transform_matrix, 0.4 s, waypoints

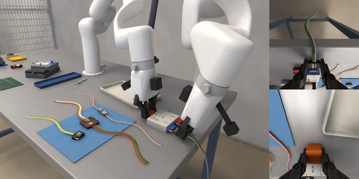R 305 210 31, 1 18 -98, -100 8 0, 33. L 342 362 37, -4 -31 -95, 100 -9 -1, 32. Camera 809 504 356, -75 -53 -39, -58 82 0
right matrix: -0.081 -0.997 0.013 0.305 -0.981 0.082 0.176 0.210 -0.176 0.002 -0.984 0.031; gripper: 0.033
left matrix: 0.079 0.996 -0.036 0.342 0.948 -0.086 -0.307 0.362 -0.309 -0.010 -0.951 0.037; gripper: 0.032

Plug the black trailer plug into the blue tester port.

right matrix: -0.066 -0.998 0.011 0.303 -0.979 0.067 0.195 0.218 -0.195 0.002 -0.981 0.035; gripper: 0.000
left matrix: 0.032 0.999 -0.029 0.337 0.947 -0.040 -0.318 0.349 -0.319 -0.017 -0.947 0.034; gripper: 0.001
